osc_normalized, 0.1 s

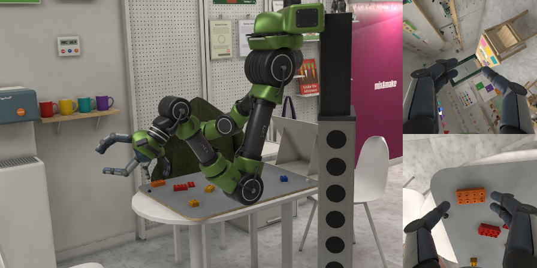R 706 -328 797, 0 0 -100, -65 -76 0, 74, tips 0 -46 145, 12 45 146, -12 45 146. L 491 550 1113, 91 28 -29, -39 38 -84, 43, tips 0 30 145, 12 -29 146, -12 -29 146. Base. Camera -111 1639 1422, 28 -94 -20, -96 -28 -4

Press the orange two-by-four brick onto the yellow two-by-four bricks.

[0.001, -0.006, -0.031, 0.000, 0.000, 0.000, -0.17, 0.000, 0.000, 0.000, 0.000, 0.000, 0.000, 0.000, 0.000, 0.000, 0.000, 0.000, 0.000, 0.000, 0.000, 0.000, 0.32, 0.000, 0.000, 0.000, 0.000, 0.000, 0.000, 0.000, 0.000, 0.000, 0.000, 0.000, 0.000]
